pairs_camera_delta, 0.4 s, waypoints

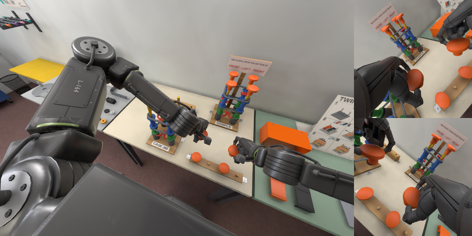R 234 140 487, -20 58 79, 24 -76 61, 28, tips 14 12 91, 13 69 92, 6 38 54, -8 35 49, -18 35 44. L 106 75 512, 11 68 72, -59 63 -50, 30, tips 13 -11 92, 13 -68 93, 6 -37 54, -8 -35 48, -18 -34 44. Base. Camera 642, 0 -63 -78

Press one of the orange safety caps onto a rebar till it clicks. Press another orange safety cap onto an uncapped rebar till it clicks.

R: position x=-110 y=-96 z=-42 rotation rx=-0.2 ry=+0.2 rz=+0.5 grip=-14 thumb thumb_x=-1 thumb_y=+3 thumb_z=-1 index index_x=+0 index_y=-7 index_z=-1 middle middle_x=+0 middle_y=+0 middle_z=+0 ring ring_x=+0 ring_y=+0 ring_z=+0 little little_x=+1 little_y=-1 little_z=+1 | L: position x=-74 y=-141 z=-39 rotation rx=-0.1 ry=+2.3 rz=+3.2 grip=-15 thumb thumb_x=+0 thumb_y=-3 thumb_z=+0 index index_x=+1 index_y=+3 index_z=+0 middle middle_x=+0 middle_y=+0 middle_z=+1 ring ring_x=+0 ring_y=+1 ring_z=+1 little little_x=+1 little_y=+0 little_z=+1 | base forward=+0 left=+0 turn_left=+0.0
